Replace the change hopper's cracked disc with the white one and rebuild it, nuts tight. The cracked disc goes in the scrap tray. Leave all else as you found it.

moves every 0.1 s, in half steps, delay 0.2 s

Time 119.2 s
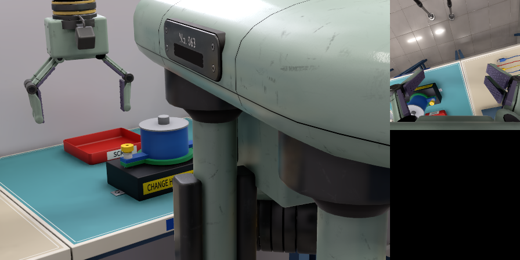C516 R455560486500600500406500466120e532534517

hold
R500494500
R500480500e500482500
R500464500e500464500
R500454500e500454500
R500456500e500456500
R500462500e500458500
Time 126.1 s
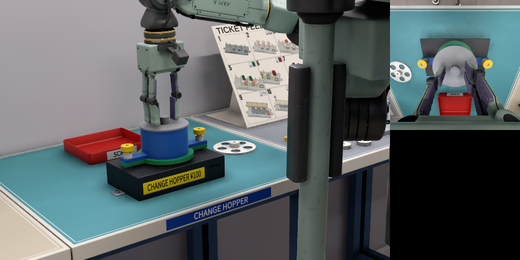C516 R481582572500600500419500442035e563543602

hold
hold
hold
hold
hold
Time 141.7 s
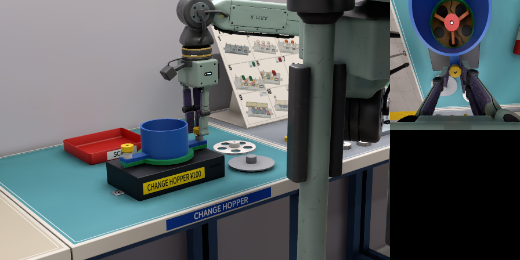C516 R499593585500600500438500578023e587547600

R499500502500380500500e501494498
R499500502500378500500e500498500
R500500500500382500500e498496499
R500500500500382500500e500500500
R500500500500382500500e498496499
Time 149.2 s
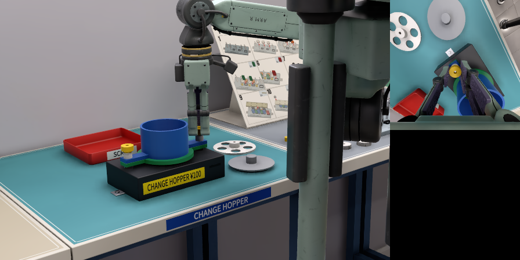C516 R499593585500600500497500400024e586551601

hold
R500500500500526500500
R500500500500574500500
R500500500500608500500
R500500500500620500500
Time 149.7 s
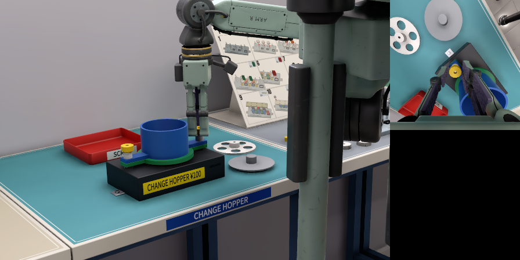C516 R499593585500600500482500402032e586550601

R500500500500618500500e511448481
R500498500502618501500
R500498500502620501500e505480491
R500500500499618502500e502494497
R500502500499618502500e502502501
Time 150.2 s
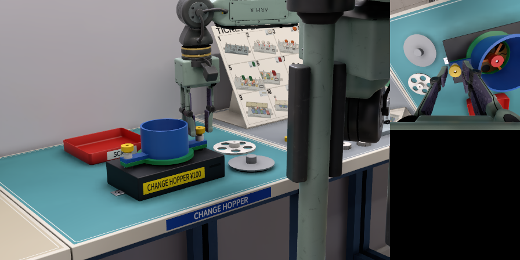C516 R499593585500600501401500483032e588537596

R500500500500618500500e499502502
R498500499499618502500e500502500
R500500500499618502500e502506501
R500500500500618500500e500498500
R500500500500622500500e499504502
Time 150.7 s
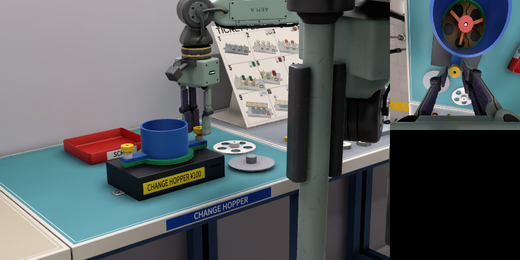C516 R499593585500600500441500581032e589537597

R500500500500620500500e499494497
R500500500500622500500e500500500
R500500500500618500500e503498499
R500500500500616500500e502502501
R500500500500620500500e501504503
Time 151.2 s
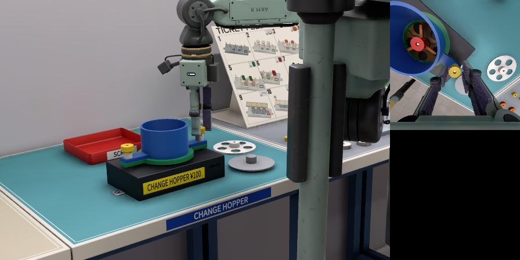C516 R499593585500600500548500588032e588537596

R500500500500622500500e500500500
R500500500500622500500e499506502
R500500500500620500500e501496498
R500500500500594500468
R500500500500544500500
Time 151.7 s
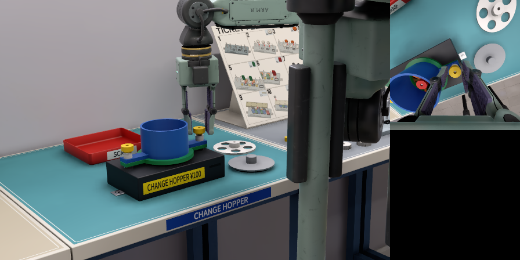C516 R499593585500600500600500494032e588537596

R500500500
hold
hold
hold
hold
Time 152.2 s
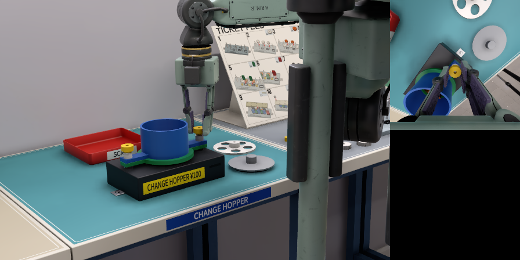C516 R499593585500600500597500475024e589535595

hold
R500500500500474500500
R500500500500426500500
R500500500500392500500e494548519
R500500500500382500500
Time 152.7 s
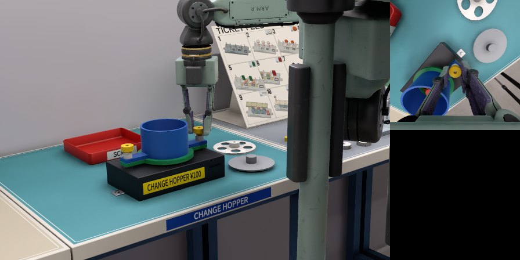C516 R499593585500600500600500501023e588537597

R500500500500382500500
R500500500500380500500e495524509
R500500500500380500500e498510503
R500500500500380500500e500500500
R500500500500378500500e499506502
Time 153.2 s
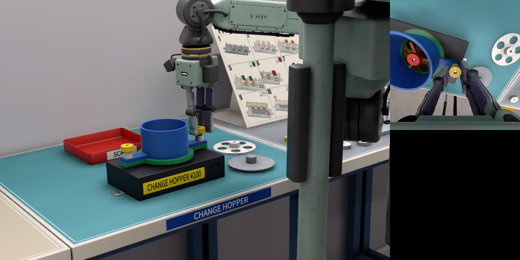C516 R499593585500600500545500589023e587546600

R500500500500382500500e500500500
R499500502500380500500e500500500
R499500502500382500500e501494498
R499500502500380500500e500500500
R499500502500380500500e503496499
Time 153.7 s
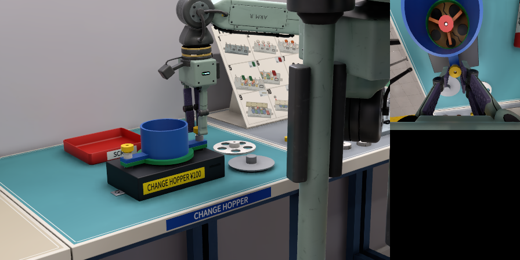C516 R499593585500600500438500578023e587546600

R499500502500380500500e502502501
R499500502500382500500e500498500
R499500502500380500500e500500500
R499500502500380500500e501496498
R499500502500380500500e499504502
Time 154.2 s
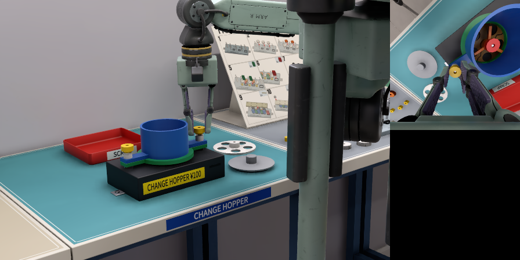C516 R499593585500600500402500479023e587546600

R499500502500380500500e500498500
R499500502500382500500e497502501
R499500502502378501500
R500500500502408501500
R498500499500456500500
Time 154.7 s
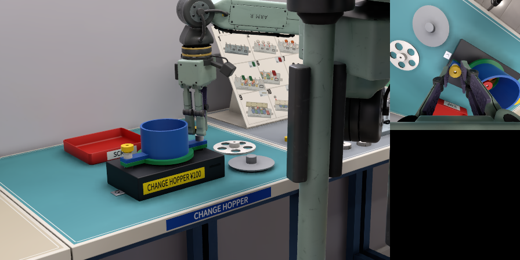C516 R499593585500600500478500403023e586549601

R498500499500488500500
hold
hold
R500500500500500500510
R500500500500500500508
hold
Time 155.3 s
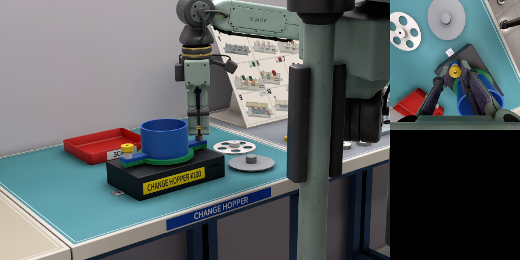C516 R499593585500600500498500400023e586551601

hold
hold
hold
R500500500500528500500
R500500500500576500500
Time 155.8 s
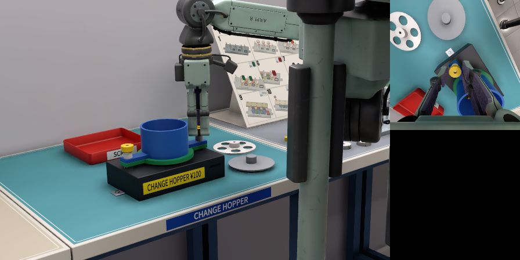C516 R499593585500600500498500400031e586551601

R500500500500608500500e511452485
R500498500500618500500
R500500500500618500500
R500500500499620502500
R500500500499618502500e505482491
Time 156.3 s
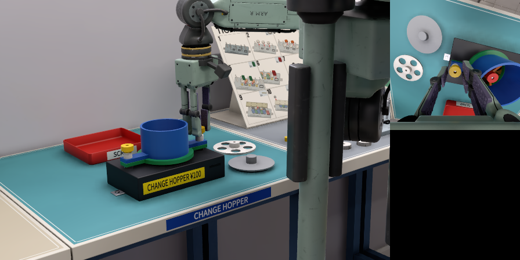C516 R499593585500600500418500442031e588540598

R500498500500618500500e501486494
R500500500500620500500e498498499
R500500500500620500500e502504501
R500500500500620500500e502504501
R500500500500620500500e499504502
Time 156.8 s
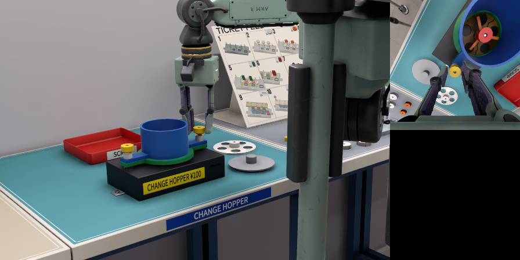C516 R499593585500600500412500548031e588537596

R500500500500618500500e500498500
R500500500500618500500e501504503
R500500500500618500500e500502500
R500500500500620500500e502504501
R500500500500618500500e502494497
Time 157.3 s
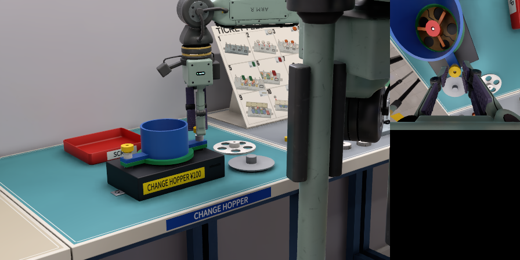C516 R499593585500600500506500600031e588537597

R500500500502620501500e501496498
R500500500500618500500e499502502
R500500500500622500500e500498500
R500500500500620500500e501506503
R500500500500620500500e500500500
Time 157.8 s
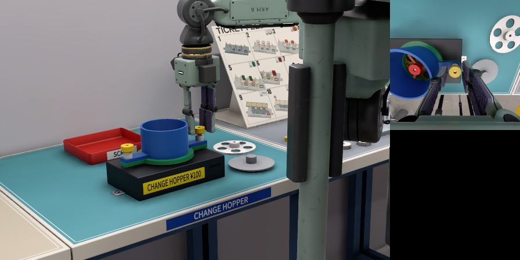C516 R499593585500600500592500538031e588536596

R500500500500618500500e499504502
R500500500500618500500e500488496
R500500500500594500468
R500500500500546500500
hold
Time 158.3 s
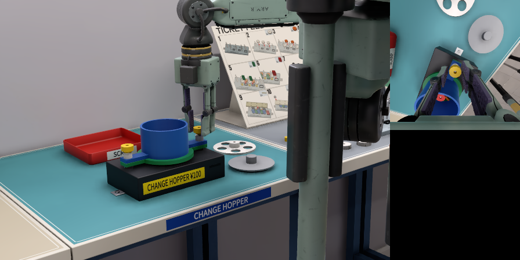C516 R499593585500600500580500440031e589534595

hold
hold
hold
hold
hold
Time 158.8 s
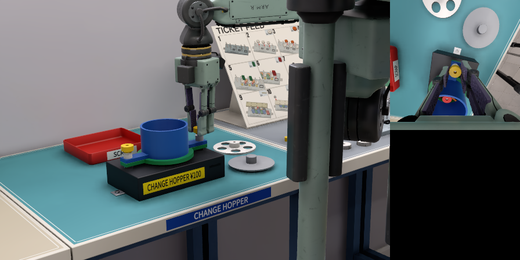C516 R499593585500600500576500435024e589533595

hold
hold
hold
hold
hold
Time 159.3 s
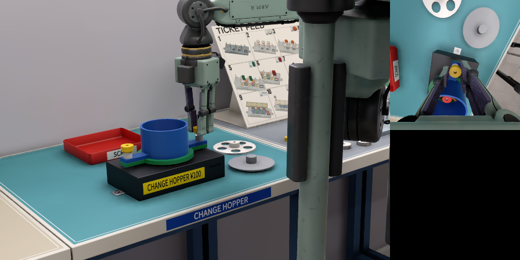C516 R499593585500600500576500435023e589533595

hold
R500500500500450500500
R500498500500400500500e494546519
R500498500500382500500
R500498500500384500500
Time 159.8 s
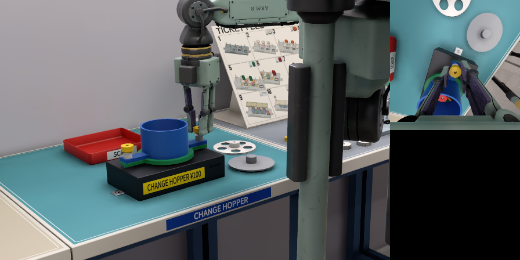C516 R499593585500600500595500468023e588538597

R500498500500380500500
R500498500500382500500e496520507
R500498500500378500500
R500498500500380500500e501496498
R500496500500380500500
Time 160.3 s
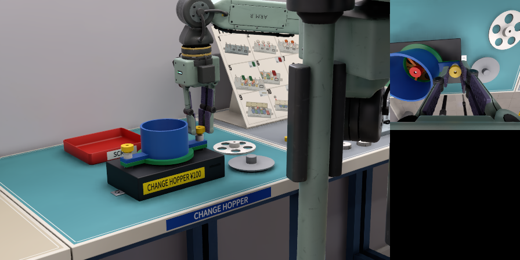C516 R499593585500600500571500570023e586548600

R499496502500380500500e504492498
R499496502500380500500e500498500
R499496502502382501500e501494498
R499496502500380500500e502500501
R499496502500382500500e501492498
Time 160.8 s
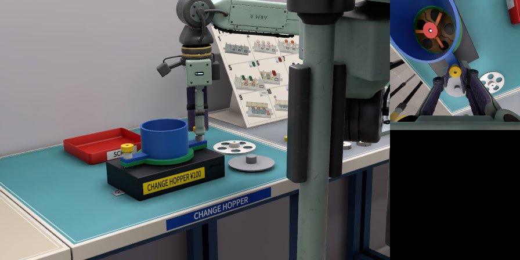C516 R499593585500600500467500594023e587547600

R499496502502380501500e500500500
R499496502500382500500e501494498
R499494502500378500500e497502501
R499494502502380501500e499492497
R499494502500380500500e497500501
